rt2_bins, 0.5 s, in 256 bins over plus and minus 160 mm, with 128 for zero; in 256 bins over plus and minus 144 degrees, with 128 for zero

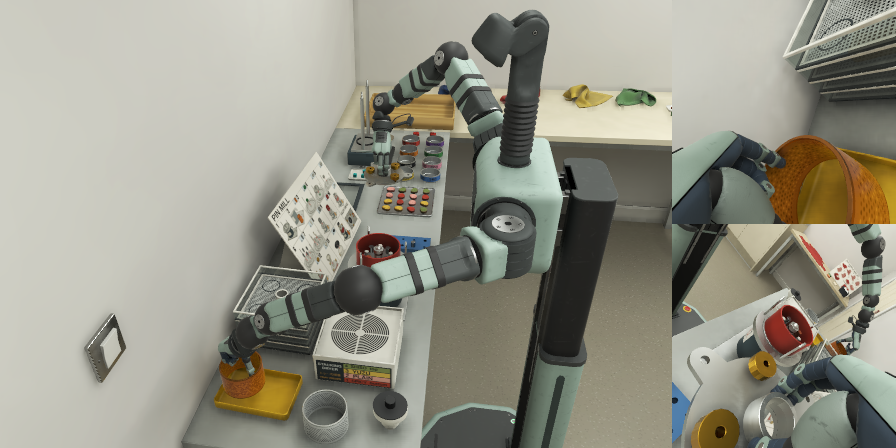R 390 -445 271, 0 0 -100, -1 100 0, 35, tips 13 15 104, 20 62 105, 5 63 105, -9 36 47. L 650 256 100, 0 0 -100, -86 51 0, 49, tips 12 3 104, 13 -81 106, 5 -37 62, -8 -27 57. Base. Camera 187 1135 1118, 19 -81 -55, -98 -19 -5

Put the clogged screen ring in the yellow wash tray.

0 128 128 128 128 128 128 192 128 128 128 128 128 128 128 128 128 128 128 128 128 129 123 128 128 128 33 128 128 128 128 128 128 128 128 128 128 128 128 128 128 128
